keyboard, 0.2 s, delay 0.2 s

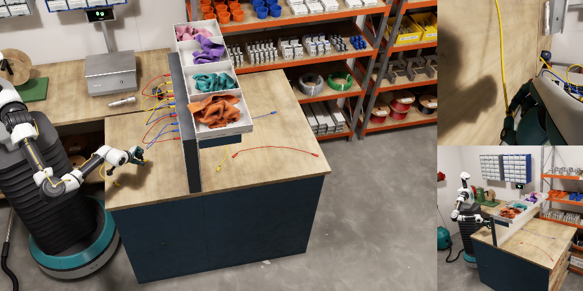R -429 1626 1402, 70 70 14, -33 15 93, 2, tips 18 35 107, 18 58 109, 7 45 61, -10 42 56, -22 42 50. Base. Camera 1691, -2 73 68, 100 3 0

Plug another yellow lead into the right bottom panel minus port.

> d52 s12 k1 e2 l1 x1 thumb 1 3 -2 index 1 -2 -1 middle 0 0 1
